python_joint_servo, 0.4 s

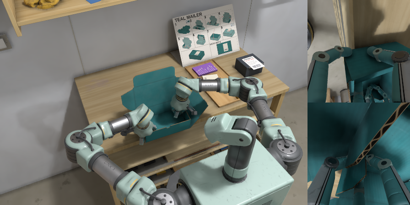R joints 87 26 -89 88 -135 97 133, 600 -109 18, 26 3 -96, 15 99 7, 0, tips 0 -7 144, 4 7 145, -6 5 145. L joints 94 33 -100 112 -135 86 87, 532 103 31, 36 -9 -93, 83 49 27, 38, tips 0 28 145, 21 -12 144, -24 -15 145. Torso joints 308. Base. Camera -318 356 1061, 69 -26 -68, -39 -92 -5
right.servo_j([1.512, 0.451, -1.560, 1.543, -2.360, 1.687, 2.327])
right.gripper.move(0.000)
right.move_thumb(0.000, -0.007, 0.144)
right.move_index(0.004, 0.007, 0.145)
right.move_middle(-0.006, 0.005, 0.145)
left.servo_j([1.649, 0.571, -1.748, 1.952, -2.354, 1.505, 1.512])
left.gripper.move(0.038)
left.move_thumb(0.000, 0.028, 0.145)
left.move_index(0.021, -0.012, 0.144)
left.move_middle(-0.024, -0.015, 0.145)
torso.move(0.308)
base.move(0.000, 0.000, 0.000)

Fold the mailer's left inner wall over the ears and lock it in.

right.servo_j([1.495, 0.445, -1.566, 1.522, -2.354, 1.678, 2.315])
right.gripper.move(0.019)
right.move_thumb(0.000, 0.011, 0.134)
right.move_index(-0.017, -0.010, 0.126)
right.move_middle(0.019, -0.012, 0.126)
left.servo_j([1.602, 0.639, -1.699, 1.972, -2.343, 1.441, 1.539])
left.gripper.move(0.014)
left.move_thumb(0.000, 0.019, 0.143)
left.move_index(0.010, -0.006, 0.142)
left.move_middle(-0.010, -0.006, 0.141)
